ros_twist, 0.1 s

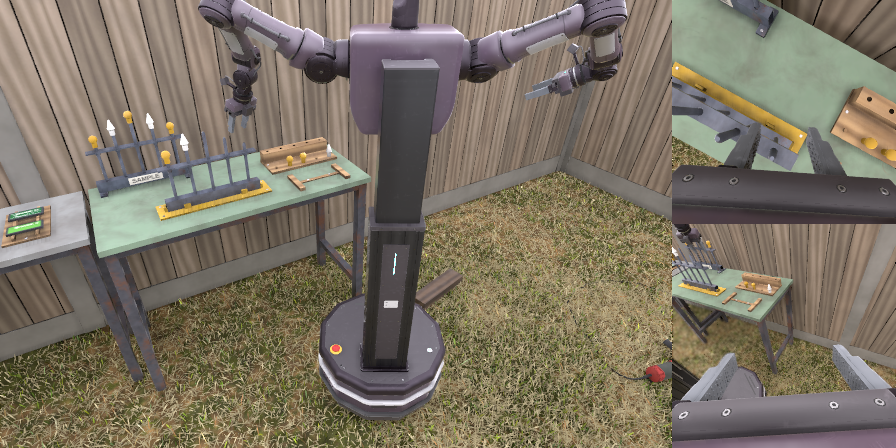R 265 -485 1184, 45 74 -50, 86 -52 0, 110. L 315 558 1037, 21 30 -93, 81 -59 -1, 52. Base. Camera -1188 164 1615, 83 1 -56, 1 -100 0

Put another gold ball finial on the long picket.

right_twist: {linear: {x: 0.000, y: 0.000, z: 0.000}, angular: {x: 0.00, y: 0.00, z: 0.00}}
right_gripper: {position: 0.110}
left_twist: {linear: {x: 0.136, y: -0.132, z: -0.141}, angular: {x: -0.02, y: -0.02, z: -0.44}}
left_gripper: {position: 0.052}
cmd_vel: {linear: {x: 0.000, y: 0.000}, angular: {z: 0.00}}
